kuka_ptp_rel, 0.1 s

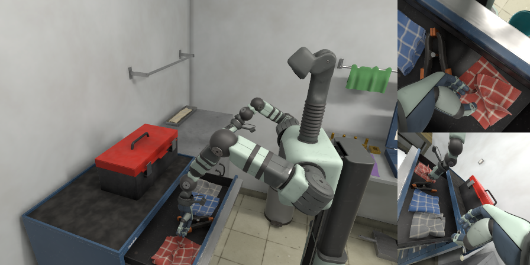R joints 147 110 62 138 72 -9 -86, 363 -306 1076, 17 12 -98, 80 56 20, 22, tips 13 22 104, 18 57 105, 3 56 105, -11 57 103. L joints 115 -14 26 88 40 -25 -100, 484 133 912, 22 79 -57, 16 55 82, 28, tips 13 -19 104, 18 -59 105, 3 -60 105, -11 -60 102. Torso joints 797. Base. Camera 302 894 1734, 14 -89 -44, -99 -16 2

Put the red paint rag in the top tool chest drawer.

R: GRIP(21.7)
L: PTP_REL {A1 0.65, A2 0.11, A3 0.88, A4 0.74, A5 -0.14, A6 0.22, A7 0.66}
L: GRIP(28.8)
